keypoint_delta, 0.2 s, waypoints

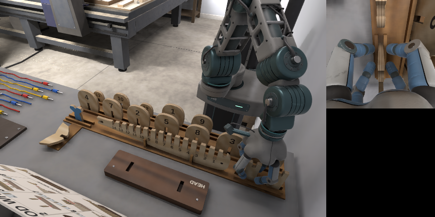R 278 529 371, 0 100 0, 93 0 37, 39, tips 0 -29 158, 29 0 158, 0 29 158, -29 0 158. Base. Camera 578, 2 63 78, 100 -3 0

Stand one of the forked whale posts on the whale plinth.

R499500501505501501497501497t500500499i500500500m500500500r500500500 B500500500
